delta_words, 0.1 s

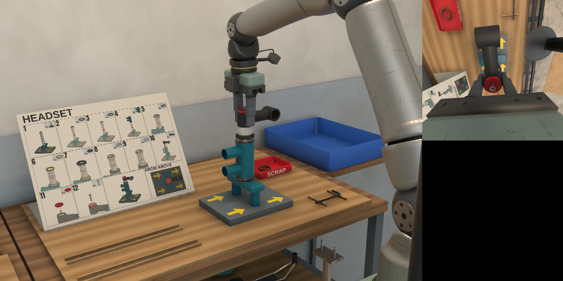R 74 330 1200, 1 100 1, 52 0 -86, 39. Camera 581, -1 30 95, 100 3 0

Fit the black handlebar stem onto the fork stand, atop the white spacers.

R right 0 tipaway 0 close 10
